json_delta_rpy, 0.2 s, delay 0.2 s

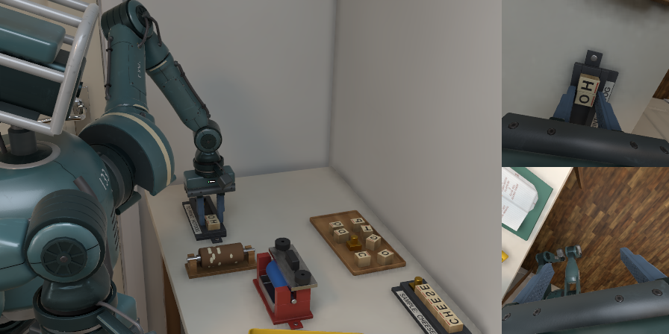R 395 -332 331, 0 0 -100, 0 -100 0, 110. L 36 542 31, 1 1 -100, -75 -66 -1, 33. Base. Camera 744 -711 830, -39 82 -42, 90 43 0

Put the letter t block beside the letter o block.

{"left": {"position": {"x": -0.5, "y": 0.7, "z": 3.9}, "grip": 0.38}}
